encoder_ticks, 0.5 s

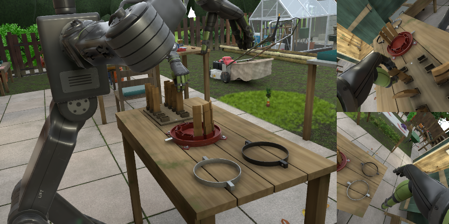R joints 114 84 -79 127 -92 89 -137, 378 -331 1186, 0 0 -100, 100 0 0, 96, tips 15 -12 123, 21 106 124, 4 106 125, -13 107 122, -28 104 102. L joints 63 46 -61 51 110 -86 -92, 530 330 907, -1 -5 -100, 0 100 -5, 17, tips 15 -31 124, 24 -62 126, 6 -63 125, -10 -40 67, -21 -39 59. Torso joints 466. Base. Camera -54 -1004 1286, 34 88 -32, 92 -38 -8
3342,3002,1152,3498,997,3064,494,96,15,-12,123,21,106,124,4,106,125,-13,107,122,-28,104,102,2766,2568,1358,2631,3298,1068,1005,17,15,-31,124,24,-62,126,6,-63,125,-10,-40,67,-21,-39,59,466,0,0,2048

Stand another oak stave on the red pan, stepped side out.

3342,3002,1152,3497,997,3064,494,96,15,-12,123,21,106,124,4,106,125,-13,107,122,-28,104,102,2761,2578,1359,2656,3295,1079,1022,6,15,-36,124,24,-56,126,6,-59,125,-10,-41,66,-21,-39,59,466,0,0,2048
